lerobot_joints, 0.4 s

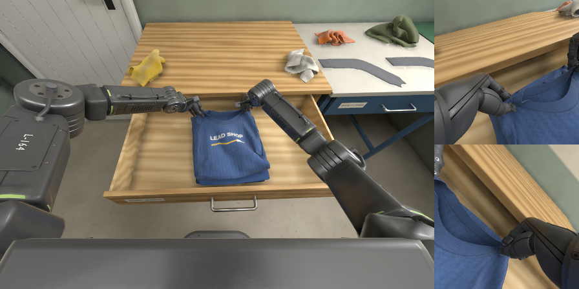R joints 49 20 -49 70 29 -61 28, 657 -119 89, 0 0 -100, 99 17 0, 0, tips 12 34 105, 18 45 106, 4 36 105, -11 38 102, -24 40 92. L joints 84 26 -119 72 69 -20 80, 636 67 89, -7 -47 -88, -100 -3 9, 0, tips 13 -30 106, 19 -43 106, 4 -43 108, -11 -39 103, -23 -40 92. Torso joints 664. Base. Head 0 57. Camera 124 0 639, 54 0 -84, 0 -100 0
{"right_j1.pos": 48.7, "right_j2.pos": 19.6, "right_j3.pos": -49.1, "right_j4.pos": 69.9, "right_j5.pos": 29.3, "right_j6.pos": -61.2, "right_j7.pos": 27.6, "right_grip.pos": 0, "right_thumb_x.pos": 11.7, "right_thumb_y.pos": 33.8, "right_thumb_z.pos": 105.4, "right_index_x.pos": 17.5, "right_index_y.pos": 45.1, "right_index_z.pos": 106.3, "right_middle_x.pos": 4.0, "right_middle_y.pos": 36.2, "right_middle_z.pos": 104.5, "right_ring_x.pos": -10.8, "right_ring_y.pos": 38.5, "right_ring_z.pos": 102.2, "right_little_x.pos": -23.6, "right_little_y.pos": 40.1, "right_little_z.pos": 91.7, "left_j1.pos": 84.0, "left_j2.pos": 25.6, "left_j3.pos": -118.8, "left_j4.pos": 72.0, "left_j5.pos": 69.0, "left_j6.pos": -20.0, "left_j7.pos": 80.0, "left_grip.pos": 0, "left_thumb_x.pos": 13.3, "left_thumb_y.pos": -30.3, "left_thumb_z.pos": 105.7, "left_index_x.pos": 18.6, "left_index_y.pos": -42.9, "left_index_z.pos": 105.8, "left_middle_x.pos": 4.3, "left_middle_y.pos": -42.7, "left_middle_z.pos": 107.7, "left_ring_x.pos": -10.8, "left_ring_y.pos": -38.6, "left_ring_z.pos": 102.5, "left_little_x.pos": -23.4, "left_little_y.pos": -40.1, "left_little_z.pos": 92.0, "t1.pos": 663.7, "forward.pos": 0.0, "left.pos": 0.0, "turn_left.pos": 0.0, "pan.pos": 0.0, "tilt.pos": 57.3}

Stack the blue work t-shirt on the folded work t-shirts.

{"right_j1.pos": 47.9, "right_j2.pos": 19.9, "right_j3.pos": -49.2, "right_j4.pos": 70.2, "right_j5.pos": 29.0, "right_j6.pos": -60.7, "right_j7.pos": 27.8, "right_grip.pos": 0, "right_thumb_x.pos": 13.5, "right_thumb_y.pos": 49.1, "right_thumb_z.pos": 99.9, "right_index_x.pos": 17.1, "right_index_y.pos": 35.8, "right_index_z.pos": 103.0, "right_middle_x.pos": 4.0, "right_middle_y.pos": 35.8, "right_middle_z.pos": 104.0, "right_ring_x.pos": -10.8, "right_ring_y.pos": 39.2, "right_ring_z.pos": 102.2, "right_little_x.pos": -23.5, "right_little_y.pos": 40.9, "right_little_z.pos": 91.7, "left_j1.pos": 82.9, "left_j2.pos": 24.9, "left_j3.pos": -118.8, "left_j4.pos": 70.6, "left_j5.pos": 68.9, "left_j6.pos": -19.3, "left_j7.pos": 79.7, "left_grip.pos": 0, "left_thumb_x.pos": 13.9, "left_thumb_y.pos": -47.1, "left_thumb_z.pos": 99.7, "left_index_x.pos": 17.1, "left_index_y.pos": -33.7, "left_index_z.pos": 102.7, "left_middle_x.pos": 3.7, "left_middle_y.pos": -35.9, "left_middle_z.pos": 104.2, "left_ring_x.pos": -10.7, "left_ring_y.pos": -38.7, "left_ring_z.pos": 102.4, "left_little_x.pos": -23.4, "left_little_y.pos": -40.7, "left_little_z.pos": 92.0, "t1.pos": 663.7, "forward.pos": -0.1, "left.pos": 0.0, "turn_left.pos": 0.0, "pan.pos": 0.0, "tilt.pos": 57.3}
